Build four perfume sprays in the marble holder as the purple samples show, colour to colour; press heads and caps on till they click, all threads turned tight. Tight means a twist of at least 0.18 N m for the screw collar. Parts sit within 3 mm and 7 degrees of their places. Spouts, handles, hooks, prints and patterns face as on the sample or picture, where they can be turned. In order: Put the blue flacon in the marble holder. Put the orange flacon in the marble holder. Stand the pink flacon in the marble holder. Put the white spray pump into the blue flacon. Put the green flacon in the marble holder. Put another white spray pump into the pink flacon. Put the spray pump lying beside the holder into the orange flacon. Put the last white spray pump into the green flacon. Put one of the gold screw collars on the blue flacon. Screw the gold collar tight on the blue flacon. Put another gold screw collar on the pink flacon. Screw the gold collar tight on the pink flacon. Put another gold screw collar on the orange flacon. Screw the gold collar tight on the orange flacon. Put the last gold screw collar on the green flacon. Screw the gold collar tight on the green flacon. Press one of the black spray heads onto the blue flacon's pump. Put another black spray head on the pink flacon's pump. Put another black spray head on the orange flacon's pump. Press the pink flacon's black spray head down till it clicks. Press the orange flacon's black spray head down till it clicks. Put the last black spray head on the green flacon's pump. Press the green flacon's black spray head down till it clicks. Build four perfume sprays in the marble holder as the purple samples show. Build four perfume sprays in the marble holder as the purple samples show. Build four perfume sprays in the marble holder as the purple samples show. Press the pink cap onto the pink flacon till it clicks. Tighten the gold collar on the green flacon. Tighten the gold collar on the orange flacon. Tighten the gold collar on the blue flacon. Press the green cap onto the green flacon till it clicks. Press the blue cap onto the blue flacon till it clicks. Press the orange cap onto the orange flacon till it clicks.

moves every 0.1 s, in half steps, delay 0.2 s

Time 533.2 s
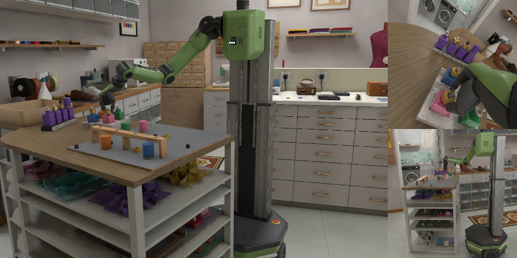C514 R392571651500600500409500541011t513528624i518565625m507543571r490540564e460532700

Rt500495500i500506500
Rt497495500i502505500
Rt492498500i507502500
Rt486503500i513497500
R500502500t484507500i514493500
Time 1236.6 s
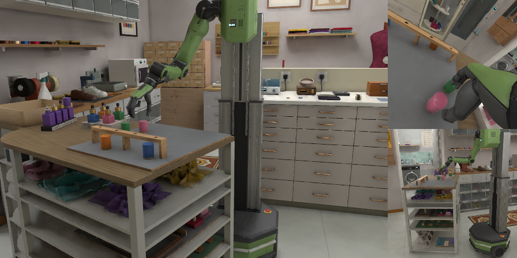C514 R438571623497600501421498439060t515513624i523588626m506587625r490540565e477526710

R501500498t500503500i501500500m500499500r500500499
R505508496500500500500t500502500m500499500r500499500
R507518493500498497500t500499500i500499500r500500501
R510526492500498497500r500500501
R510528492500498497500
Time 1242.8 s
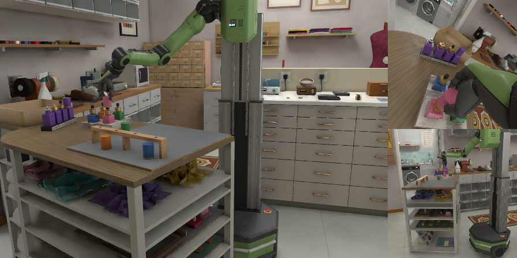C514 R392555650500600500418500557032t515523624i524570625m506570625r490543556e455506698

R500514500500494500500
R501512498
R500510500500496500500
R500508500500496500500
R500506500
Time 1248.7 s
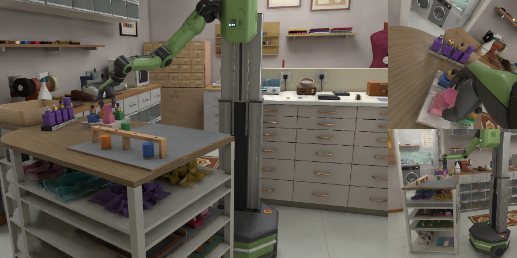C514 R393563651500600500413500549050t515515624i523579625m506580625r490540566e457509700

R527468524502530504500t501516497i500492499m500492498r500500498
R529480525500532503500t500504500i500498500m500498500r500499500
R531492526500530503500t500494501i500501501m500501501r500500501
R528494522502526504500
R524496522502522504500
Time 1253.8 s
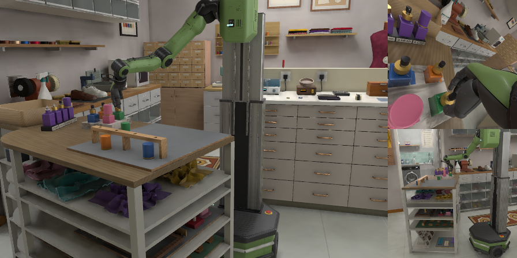C514 R399568672506600503455500589035t515522624i523571625m506572625r490540566e457510702

R502508501496500509500
R500510500500500500500
R498508499502500490500
R498506499504500488500
R498504499
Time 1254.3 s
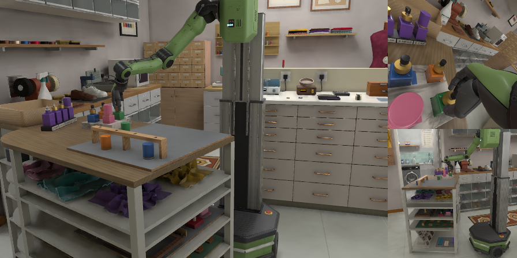C514 R399571672504600501455500589035t515522624i523571625m506572625r490540566e458511704

R502502501496500509500
R506498502491500520500
R505498503492500519500
hold
hold
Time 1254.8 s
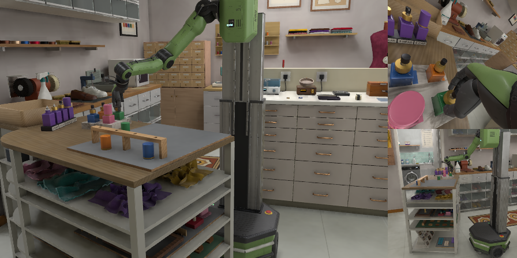C514 R400571672499600499455500589035t515522624i523571625m506572625r490540566e459512705

hold
R501500498
Rt500504500i500497500m500496500
Rt500512500i500489500m500488500
Ri500489500
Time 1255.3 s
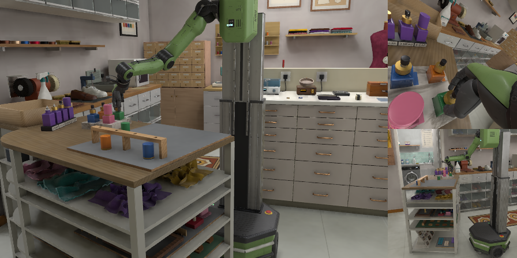C514 R399571672497600498455500589034t515522624i523571625m506572625r490540566e459513707

Rt500503499i500501500m500500499
Rt501515495i499497498m500496497r500500498
Rt503527490i498490496m499490494r500500497
Rt503529489i498486495m499486494r500500497
Rt503529488i498483494m499484493r500500497
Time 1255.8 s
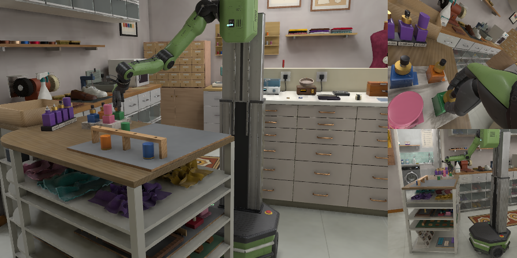C514 R400571672497600498455500589023t515529624i524567625m506566625r490540565e459513707

Rr500500497
Rt503529488i498484495m500485494r500500497
Rr500501497
R500500500500502500500
R500500500502514497500i497484495r500501498
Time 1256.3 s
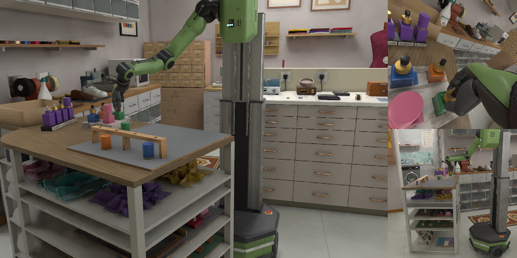C514 R400571672497600498455500589021t515530624i524566625m505565625r490540560e459513707

R498500499502526494500
R498500499501532498500r500501498
R500500500499534504500
R503498502499534509500
R503498502498534513500t508529488r500501499
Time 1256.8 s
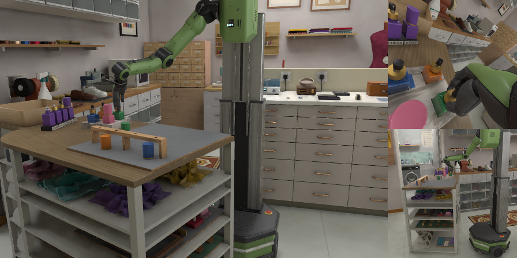C514 R399572672498600499471500596021t512530623i524565625m505566625r490542556e458510701

R503500502498534513500
R503500500499532509500
R503500500499522504500t512529488
hold
hold
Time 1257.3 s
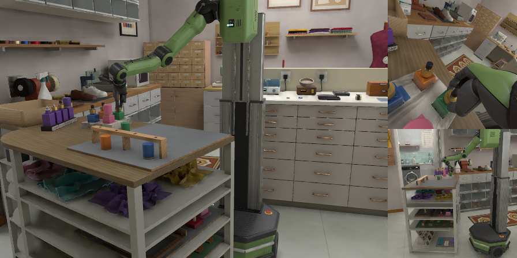C514 R400571672489599500498500600020t510530623i525565625m505565625r490543555e458508696

Rt508523492i497489496m500488495
Rt502508498i499496499m500496499
Rt499499500i500501500m500501500
Rt500498500i500502500m500502500
Rt500498500i500503500m500503500
Rt500497500i500504500m500504500
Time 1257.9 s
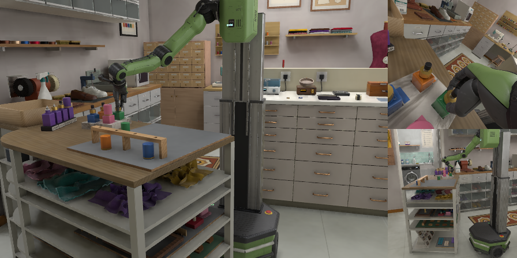C514 R400571672489599500500500600024t511527624i525566625m505567625r490543555e458507695

R500498500t502494500i500506500m500504500r500498504
Ri499504500m501503500r500497506
Rt502497500r500498508
Rt502499501
Rr500500504
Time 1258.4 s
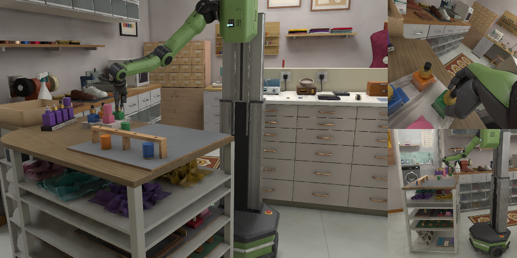C514 R400571672489599500500500600036t513521624i524572625m506572625r490541560e458507695

R500500500
hold
Rr500500501
hold
Rt500502500i500501501
R500500500500494500500i500499501m500499500
R500500500500490497500t500501500
R499500502501488496500
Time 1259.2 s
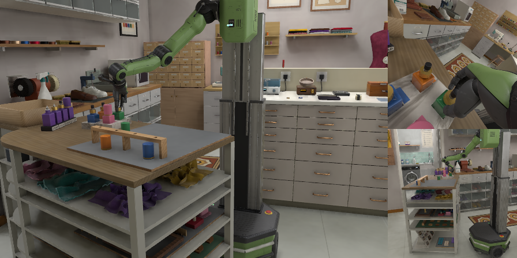C514 R400571672489599500500500600037t515521625i524573625m506572625r490540566e458507695

R500498500501488496500
R500500500500488497500
R500500500500488497500
R500500500501486496500
R500500500501486496500
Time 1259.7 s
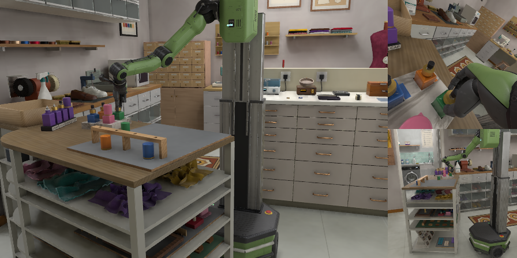C514 R400571672492600499491500600034t515522625i524571626m506571625r490540566e458508697

R500500500502488494500
R500500500502488494500
R498498499502490494500
R498500499501494496500
hold
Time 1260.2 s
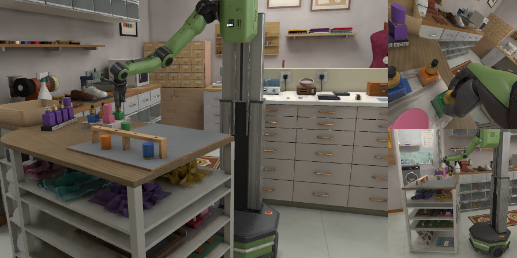C514 R400571672496600499479500598034t515522625i524571626m506571625r490540566e458509698

R500500500501498498500
hold
hold
Rt500505500i500494500m500496500
Rt500512500i500488500m500488500
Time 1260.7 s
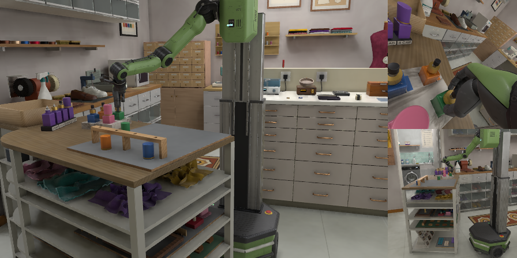C514 R399571672499600500476500597034t515522625i524571626m506571625r490540566e458509698

Rt500509498i500494499m500496499r500500499
Rt502519494i499491497m500492497r500500497
Rt503530488i498486494m499488494
Rt503528489m499487494r500500497
Rt503529489i497483494m499485494r500500497
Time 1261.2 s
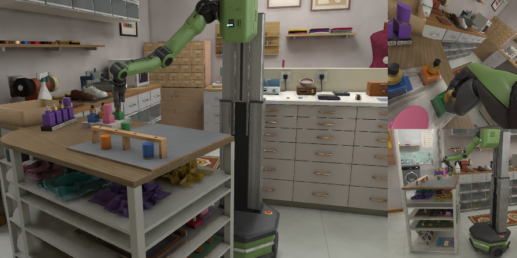C514 R399571672499600500476500597022t515529624i524566626m506566625r490540564e458509698

Rm500485494
Rt504529488r500500497
hold
Rt504531487i497482494m500485494r500501497
R500498500499502502500t504532487
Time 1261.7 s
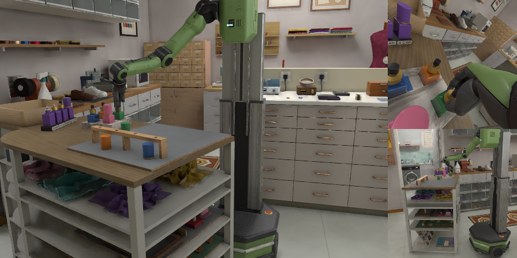C514 R399572672499600500476500597021t515530624i524565625m506565625r490540560e458509698

R502498501499514509500m500484493r500501498
R504500501497526515500t504532486m499484493r500501498
R504500501498532513500
R504498501499532512500
R503500500500534510500
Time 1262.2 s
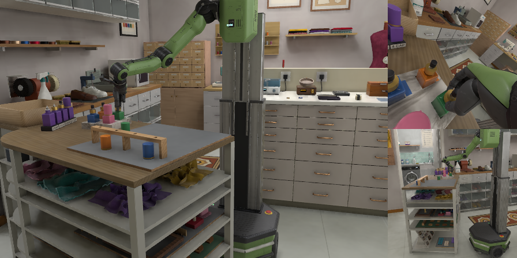C514 R399572672492600499488500599021t513530624i525565625m506566625r490542556e458509698

R503500500500534507500t508532487m500483493r500501500
R503500500501534506500
R502500501502532504500t512532487
R502500501502520501500
Rt515532486i496484494m499482492
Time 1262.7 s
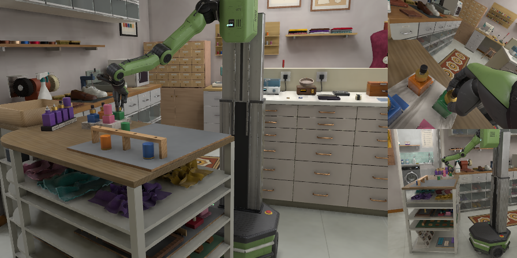C514 R399571672485599502517500599019t509530623i525563625m506566625r490543556e457505691

R502500501500502500500
hold
Rt517532486
Rt514525491i496488495m499486494
Rt504509498i499496499m500495498
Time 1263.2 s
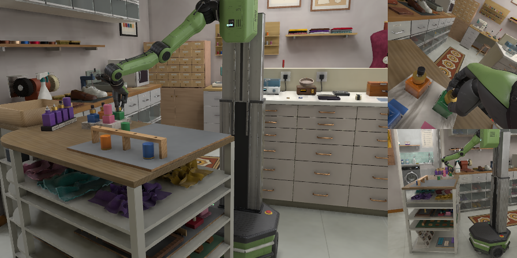C514 R399571672486599503522500598019t508530623i525563625m506566625r490543556e456502688

Rt499500500i500501500m500501500
Rt499499500i501502500m500502500
Rt500498500i500503500m500503500
Rt500497500i500504500m500504500
Rt504492500i499508500m500505500r500498504
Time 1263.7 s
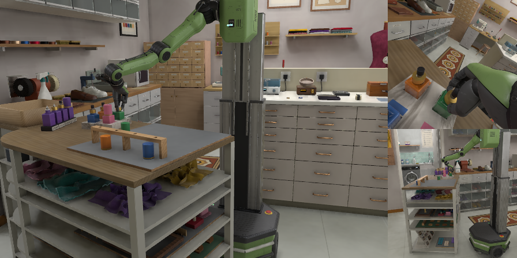C514 R400571672486599504523500597025t508527624i526565625m506568625r490543556e456502688

Rt506493500i499506500m500502500r500499505
Rt505497500i499503500r500499505
Ri499500500r500499505
Rt501501501r500499505
Rr500499504
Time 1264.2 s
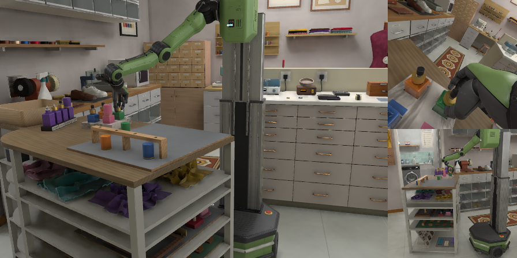C514 R400572672486599504523500597037t514520624i524573625m506572625r490542561e456502688

Rt501500500
hold
hold
R497476500501506498500t500497500i500503500m500503500
R490454500503510495500
R472436505500504490500
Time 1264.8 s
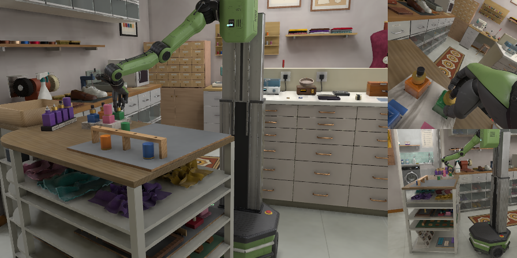C514 R400571672486599504523500597037t515521624i524572625m506572625r490540566e456502688

R460436511496494485500
R453454516494480488500
R454478517493468495500
R460496516496460499500
R464498514497458500500
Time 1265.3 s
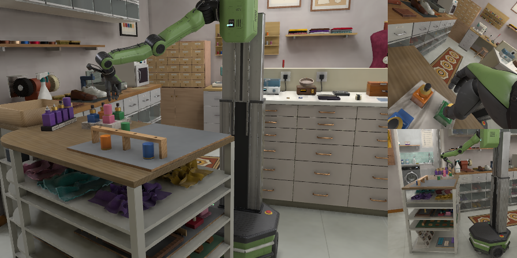C514 R391558674494600501518500598042t515518624i524575625m506575625r490540566e450493687

R469500510498458499500
R472500509501460498500
R476500510503460500500
R479502510504460498500
R483502507504460498500
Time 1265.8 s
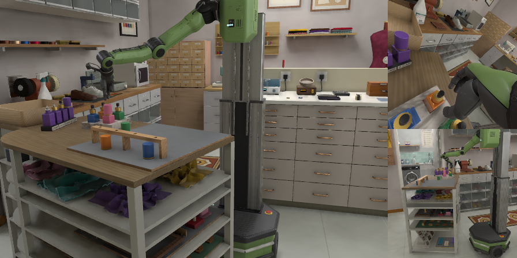C514 R383558677496600498482501598042t515518624i524575625m506575625r490540566e449497695

R484502506506462499500
R487506505506464499500
R491510506507468497500
R493512503505474496500
R496514502504478498500
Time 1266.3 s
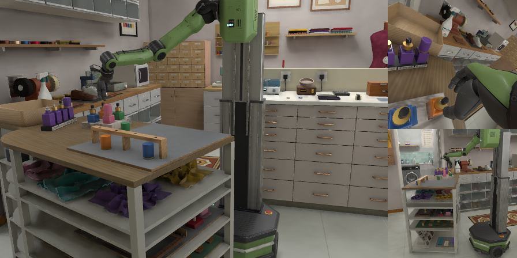C514 R379559679498600501450498587042t515518624i524575625m506575625r490540566e449501703

R497512500503482500500
R499510502503488500500
R499504502500494500500
R500502500500498500500
hold
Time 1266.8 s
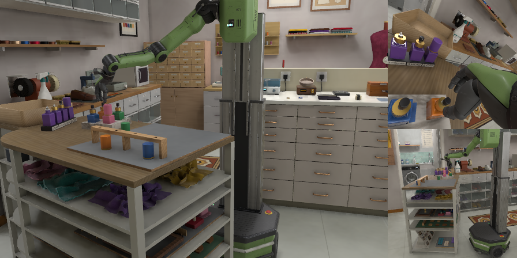C514 R378562680499600504437496577042t515518624i524575625m506575625r490540566e450503707

hold
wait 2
R500504500501496491500t501504500i500498500m500499500
R498508499504494483500t501514498i499493499m500493498r500500498
R500510497503492485500t501504500i500498500m500498500r501500500
R502510497502492494500t501514497i499493499m500493498r500500499
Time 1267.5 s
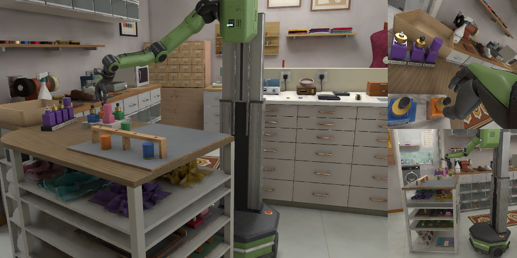C514 R378562680501600505436497577041t515519624i524575625m506575625r490540566e450502706

R503510500501492498500t500495501i500501500m500501501r500500501
R503508500500490500500m500501501
R501508498500490500500
R502510497500492500500
R501512498501492498500
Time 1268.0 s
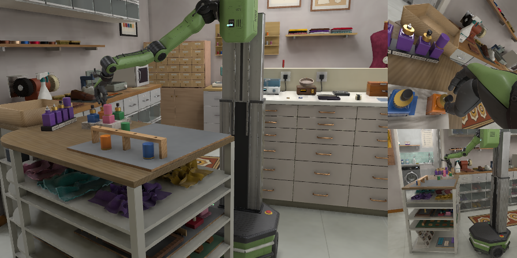C514 R378565680507599507430500572031t516525624i523571625m506571625r490540566e450502704

R501510498501492498500
R502510501500492500500
R502510501500492500500
R500510500500492500500
R498508499500492500500
